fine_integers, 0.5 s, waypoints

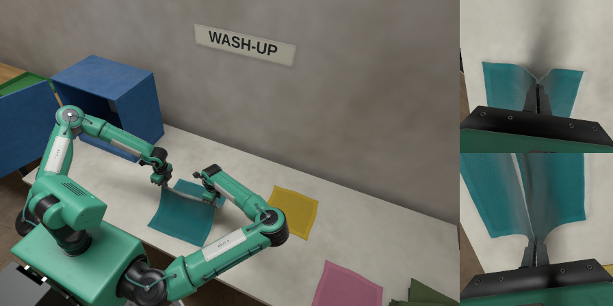R 550 -180 136, 0 1 -100, 100 5 0, 4. L 530 81 131, 1 0 -100, 100 0 1, 4. Base. Camera -99 -561 1236, 64 30 -71, 44 -90 2
54993,-17989,13593,-21659,-22699,-114,388,53027,8144,13142,22200,22202,127,392,0,0,0

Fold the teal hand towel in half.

52556,-18345,20945,-22070,-22337,-114,180,51568,7884,20314,22767,21611,132,227,12,1,-2
